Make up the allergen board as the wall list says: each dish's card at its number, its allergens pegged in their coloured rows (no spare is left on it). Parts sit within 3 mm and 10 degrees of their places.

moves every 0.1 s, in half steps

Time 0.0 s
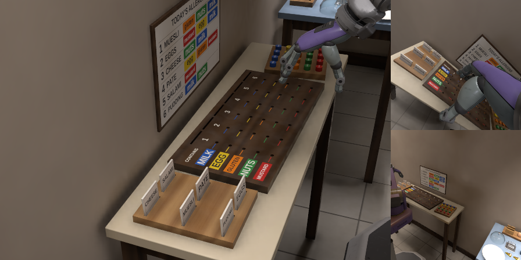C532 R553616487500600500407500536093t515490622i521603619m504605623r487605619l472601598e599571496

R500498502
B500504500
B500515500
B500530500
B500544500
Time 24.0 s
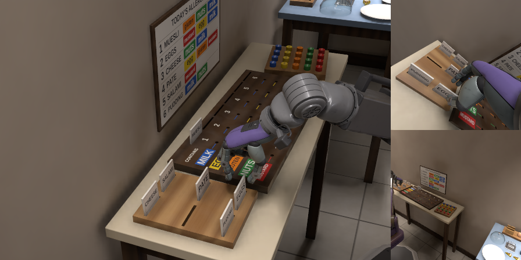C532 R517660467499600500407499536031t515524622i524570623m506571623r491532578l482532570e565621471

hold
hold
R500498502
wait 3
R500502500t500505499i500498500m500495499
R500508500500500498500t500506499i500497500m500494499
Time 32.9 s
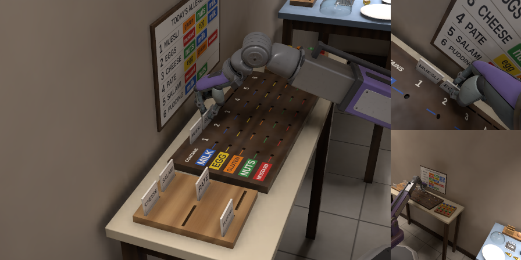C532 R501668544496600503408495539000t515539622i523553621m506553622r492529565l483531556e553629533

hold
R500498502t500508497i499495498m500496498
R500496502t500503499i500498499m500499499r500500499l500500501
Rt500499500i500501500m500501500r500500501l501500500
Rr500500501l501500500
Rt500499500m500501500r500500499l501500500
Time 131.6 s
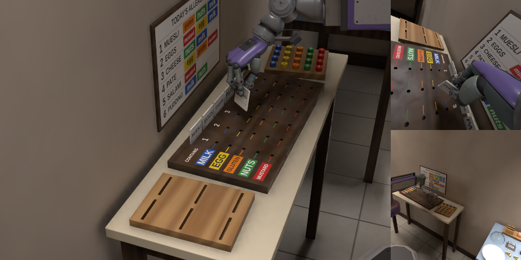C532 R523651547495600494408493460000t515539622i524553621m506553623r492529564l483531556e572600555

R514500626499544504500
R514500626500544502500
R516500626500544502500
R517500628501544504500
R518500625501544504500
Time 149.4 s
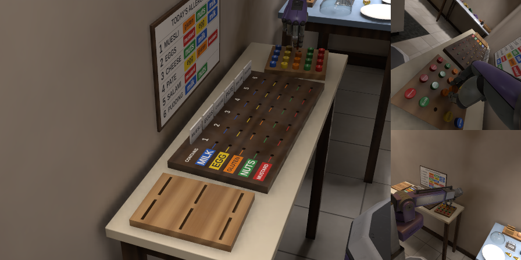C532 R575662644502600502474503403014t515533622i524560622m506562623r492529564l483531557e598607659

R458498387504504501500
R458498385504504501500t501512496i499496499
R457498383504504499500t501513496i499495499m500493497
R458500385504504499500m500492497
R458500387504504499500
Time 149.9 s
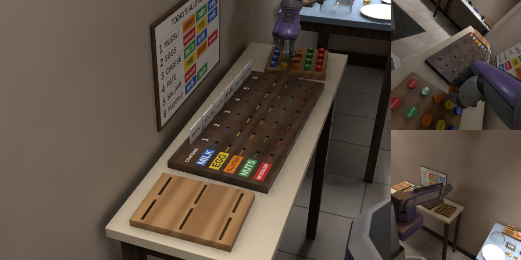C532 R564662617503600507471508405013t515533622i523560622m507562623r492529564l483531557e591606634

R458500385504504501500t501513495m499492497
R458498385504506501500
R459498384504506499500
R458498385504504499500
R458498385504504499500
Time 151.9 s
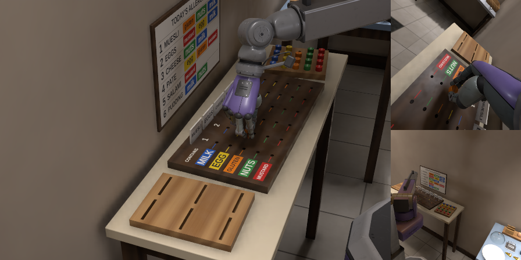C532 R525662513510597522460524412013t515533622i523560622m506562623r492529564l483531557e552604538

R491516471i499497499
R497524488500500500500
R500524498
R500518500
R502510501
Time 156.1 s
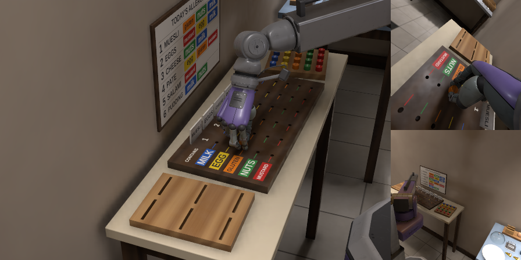C532 R522669512509598518457520412014t514532622i523560622m506562623r492529564l483531557e549610538

R502500501491500504500
R504502507483500508500
R507504511476500512500t501512496i500496499m500493497
R507506513474500512500t501514496
R507508513474500512500
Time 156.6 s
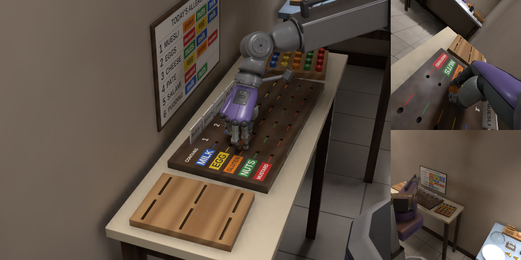C532 R523670513502600503457503410013t514532622i524560622m506561623r492529564l483531557e553614545

R504508509482500509500i499496499
R503506505
R502504501
R502500501498500500500
hold
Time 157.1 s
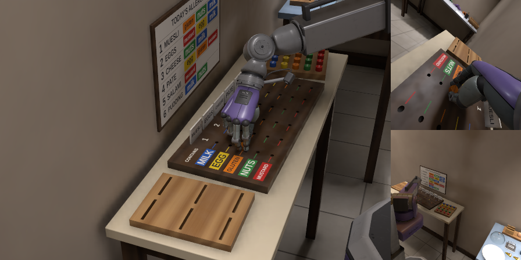C532 R523671514499600496457496410013t514533622i523560622m507562623r492529564l483531557e556617549

Rt502512496i499495499m499491496
hold
Rt501506498i500497499m500496498r500500499
R500496502t499500500i500501500m501500500r500500499l501500500
Rt500499500m501501500r499500500l499500500
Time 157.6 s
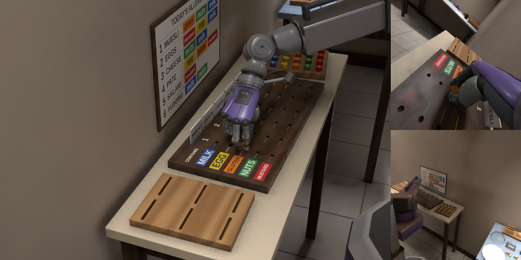C532 R523671514499600496457496410015t514532622i524561623m507563623r492529564l483531556e556617549

Ri500501500m500501500r499500500l499500500
Rt500499500i500501500m500501500r500500499l500500501
Ri500502500m500501500r501500500l501500500
R502496501t500495500i500506500m500505500r500500501l501500501
R502492501t500493499i500509500m500508499r500501506l501500505
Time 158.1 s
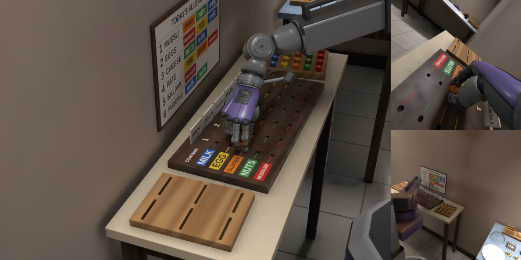C532 R523671514499600496457496410022t514528622i524565623m507567624r492528565l483531557e556617550

R502480501t501491499i500511500m500509499l500501509
R503468505t501494500i500507500l500501507
R511464520r499502507l500500504
R521468542500498500500r499502507l500500505
R533478568l500500505
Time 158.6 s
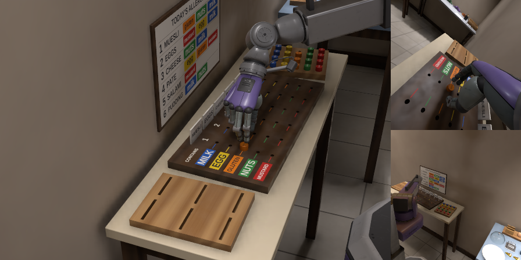C532 R525665517499600496457496410038t515521622i524574623m507574623r492531575l483531565e558612553

R543488592502496500500l500502505
R551496607502496500500l500501502
R555498614502494500500l500501502
R557498616
R555498614502494500500
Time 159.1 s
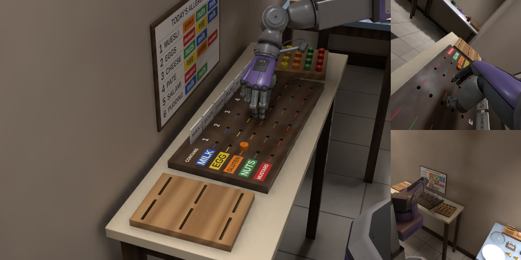C532 R537664544499600497460496408038t515521622i524574623m507574623r491532578l482532570e569610573

R555498614
R553500615502494500500
R555500616
R556500618501494498500
R555500616
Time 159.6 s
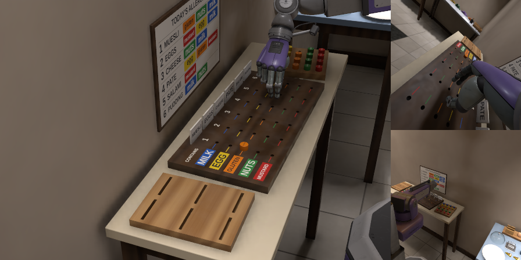C532 R550664571499600497464497407038t515521622i524574623m507574623r491532578l482532570e580610596

R553500615502494500500
R553500617
R555498616504494499500
R555498616
R553500617501496498500
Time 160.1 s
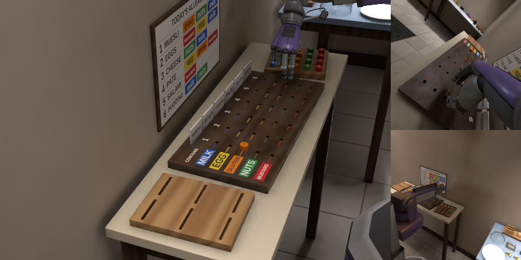C532 R562664598499600498467498405038t515521622i524574623m507574623r491532578l482532570e591609617

R553500617501496498500
R553500617502494500500
R555500616504494499500
R555500616
R553500617501494498500
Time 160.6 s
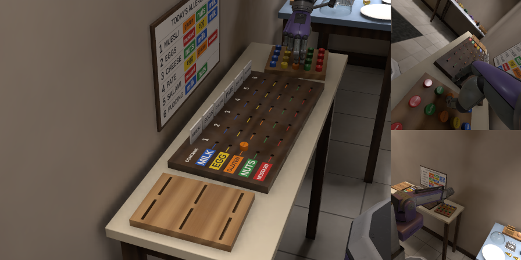C532 R575664625499600498471498404038t515521622i524574623m507574623r491532578l482532570e600610639

R553500617501494498500
R553500615
R549500608504496499500
R544504596504496499500
R535510578502496500500
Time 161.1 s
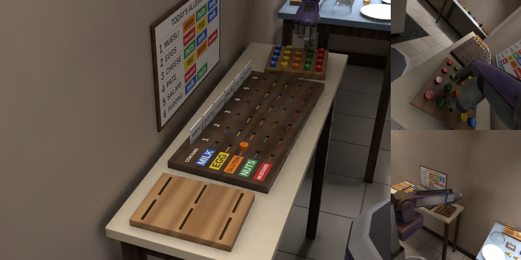C532 R586664650499600499474499403038t515521622i524574623m507574623r491532578l482532570e608610661

R525516554
R514516532
R506512515
hold
hold
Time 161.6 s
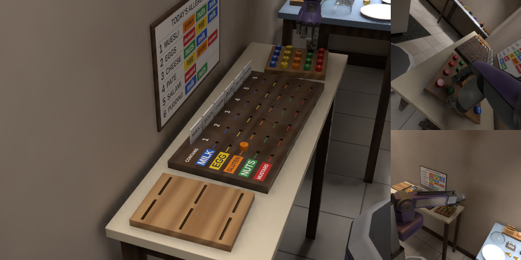C532 R589667656499600499475499403038t515521622i524574623m507574623r491532578l482532570e610612667

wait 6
R502500500
hold
hold
hold
R500504498502498500500t500504500i500498500m500497500
R499508496t500505500i500496500m500496500
R499516496t500505500m500496500
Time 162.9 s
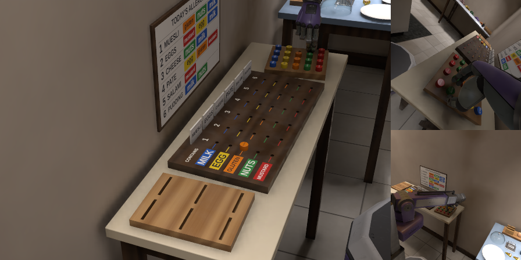C532 R588669656500600500476500403031t515525622i524571623m507571623r491532578l482532570e610613667

R500518498t500504500i500496500m500496500
R500516500t500504500i500497500m500496500
R502510500t500504500i500496500m500496500
Rt500504500i500496500m500496500
Rt500504500i500496500m500496500
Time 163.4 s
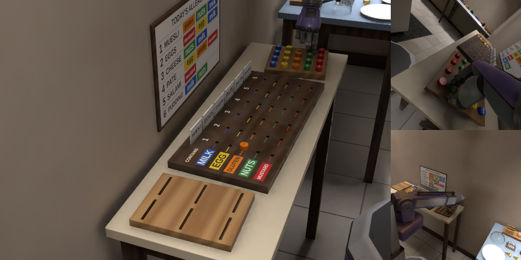C532 R588671655500600500476500403021t515529622i524566623m507565623r491532578l482532570e609616666

Rt500505500i500496500m500496500
R500500500t500505500i500496500m500496500
Rt500501499i500496499m500496500
Rt500500499i500496499m499500500
Ri500499500m500501500
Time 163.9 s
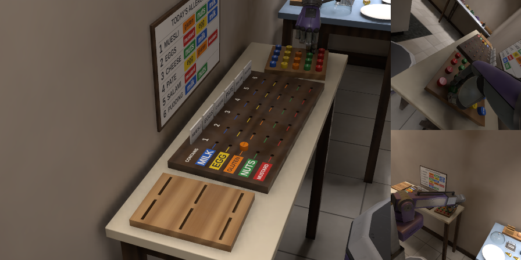C532 R588671655500600501476500403016t515530622i524561622m506562623r491532578l482532570e609615666

Rt500508498i500501500m500498499
Rt501513497i499498500m500494498r500499496l501500497
Rt501512497l501499496
Ri499496499r500499496l502499496
Rt501512497i499495499m499494498r500499496l501499496
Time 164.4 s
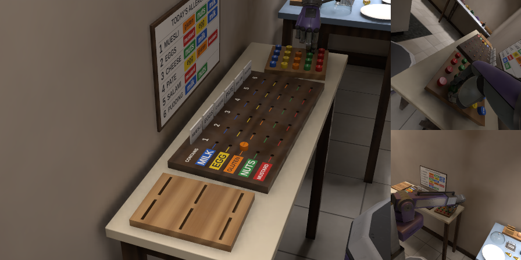C532 R588671656500600500476500403014t515532622i524561623m506562623r492531575l483531566e609616666

Rt501513496m499493498r500499496l501500496
Rt501514495i499495499m500493497r500499496l501499496
Rm500493497r500499496l501500496
Rr500499496l501500496
Rr500499496
Rr500499496l500500498
Rr500500496
hold
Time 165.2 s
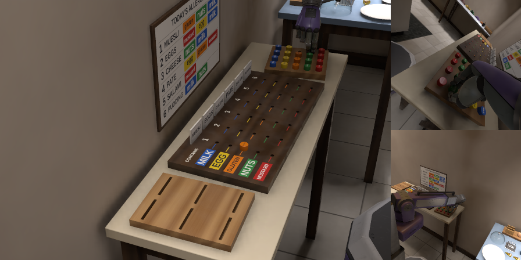C532 R588671656500600500476500403013t515532622i523561623m506561623r492529566l483531557e609616666

hold
R500496500r500500497
R500490500
R500474500
R501462498
R498458490500500498500
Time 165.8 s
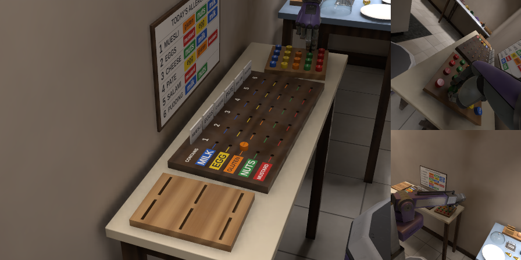C532 R588668655500600500476500403013t515533622i523561623m506561623r492529565l483530557e609612666

R492460477
R482472451502502500500
R471484425504502499500
R464494402504504499500t500513496
R457498391504504499500
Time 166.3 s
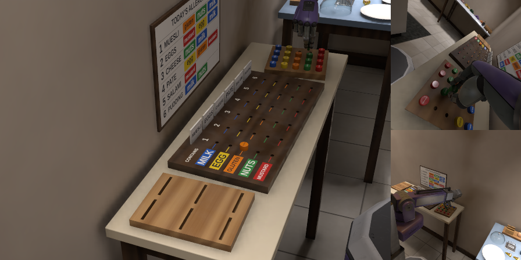C532 R584662645501600502475503403013t515533622i523561623m506561623r492529565l483530557e606607654

R456498385504506499500
R455498383504504501500
R455498383504504501500
R455500383504504501500
R456500385504506499500
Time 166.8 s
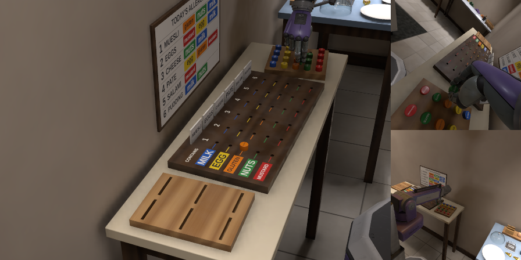C532 R572662615503600507471508405013t515533622i523561623m506561623r492529565l483530557e598606629

R456498387504506499500
R456498385504506499500
R456498385
R456500385502504501500
R456500385504504501500
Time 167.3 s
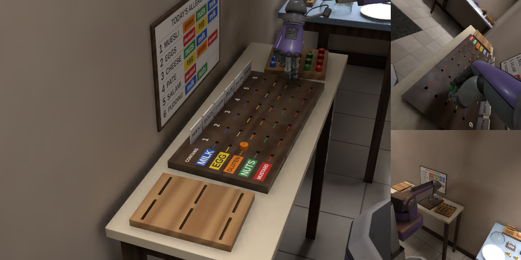C532 R562662588504599511468512406013t515533622i523561623m506561623r492529565l483530557e590605606

R456500385504506499500
R456498387504506499500
R456498385502506500500
R456498385504504499500
R454500386504504499500
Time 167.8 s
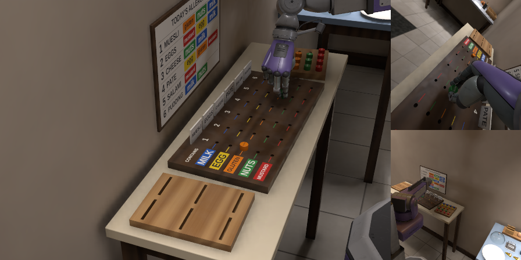C532 R552662563506599515464516408013t515533622i523561623m506561623r492529565l483530557e579604582

R454498388504504499500
R456498387502506500500
R456498387502504500500
R456500385504504499500
R454500388504504499500
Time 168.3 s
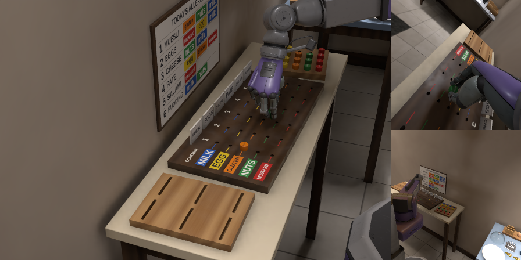C532 R541662534509598519461521410013t515533622i523561623m506561623r492529565l483530557e568604557

R457498391504506499500
R461498400
R468498417502504500500
R477500438
R487510462t501512496m500492496
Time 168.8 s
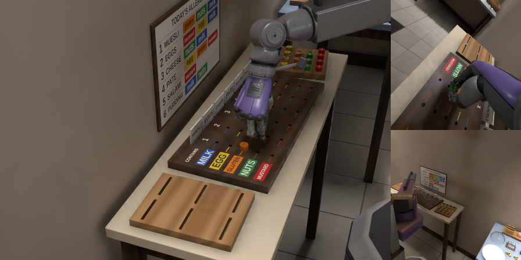C532 R532662511511597522459524412013t515533622i523561623m506561623r492529565l483530557e558604536

R493520481
R499526494
R500522500
R502514501
R502506501
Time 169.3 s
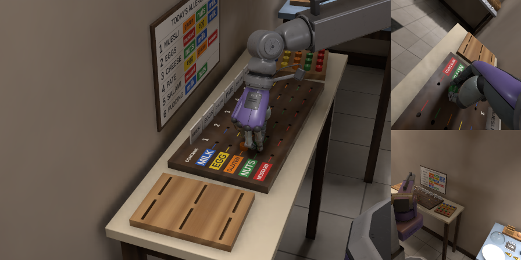C532 R531667509510597521459524412013t515532622i523561622m507561622r492529565l483530557e557608534

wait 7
R500496502
hold
hold
hold
R500500502498502499500
